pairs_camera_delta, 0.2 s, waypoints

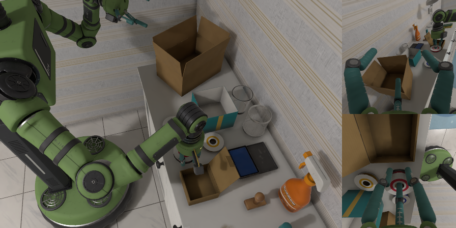R 56 147 837, 1 60 80, -70 57 -42, 33. L -95 -334 871, 85 48 -22, -51 61 -60, 102. Camera 818, 0 -60 -80

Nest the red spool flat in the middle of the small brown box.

R: position x=+20 y=+23 z=-45 rotation rx=+0.3 ry=+0.0 rz=+0.1 grip=-5 | L: position x=+0 y=+0 z=+0
